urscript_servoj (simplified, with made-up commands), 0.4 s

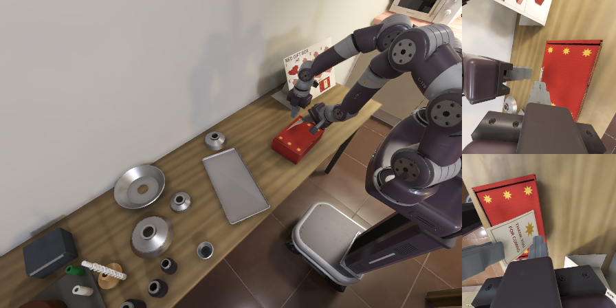R joints -21 46 16 73 0 44 -70, 515 -16 161, 0 1 -100, 100 0 0, 0. L joints -28 11 48 108 9 -30 -77, 446 3 187, 62 -25 -74, -77 0 -64, 0. Torso joints 780. Base. Camera 201 742 844, 43 -43 -79, -72 -69 -1
right: servoj([-0.3622, 0.8081, 0.2845, 1.2803, 0.0084, 0.7682, -1.2154])
right: rq_move(255)
left: servoj([-0.4899, 0.1932, 0.8454, 1.8826, 0.1558, -0.5183, -1.3390])
left: rq_move(254)
set_torso([0.780])
set_base([0.000, 0.000, 0.0000])

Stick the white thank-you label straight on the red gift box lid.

right: servoj([-0.3863, 0.8192, 0.3477, 1.3287, 0.0015, 0.6365, -1.1779])
right: rq_move(254)
left: servoj([-0.6303, 0.3139, 0.9902, 1.8395, 0.3321, -0.8447, -1.3695])
left: rq_move(255)
